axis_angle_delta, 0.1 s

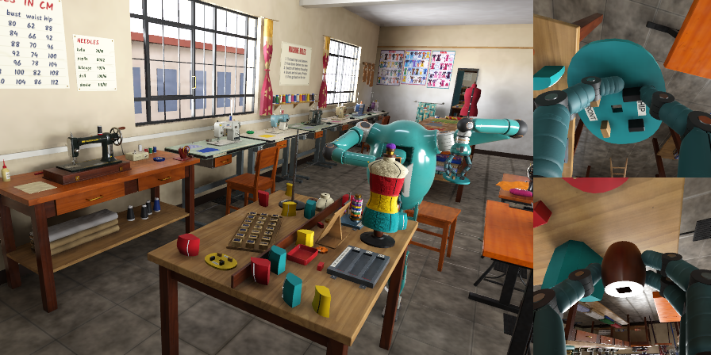R 386 81 862, 12 45 -88, -97 24 -1, 37, tips 0 -27 145, 12 26 146, -12 28 147. L 288 329 1071, 13 2 -99, -20 98 -1, 32, tips 0 26 145, 12 -7 140, -12 -39 147. Base. Camera 2274 438 1492, -82 -50 -27, -53 85 5

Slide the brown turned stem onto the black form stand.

right position: 0.1 -0.3 0.4; rotation: 0.02 0.00 -1.00 0.7; gripper: 2.2; thumb: 0.0 1.6 -0.5; index: 0.0 -1.1 -0.3; middle: 0.0 -1.5 -0.4
left position: 0.0 0.0 0.0; rotation: 0.18 -0.98 -0.13 0.1; gripper: 1.6; thumb: 0.0 -2.6 -1.0; index: 0.0 0.0 0.0; middle: 0.0 4.2 -1.5
base: 0.0 0.0 0.0
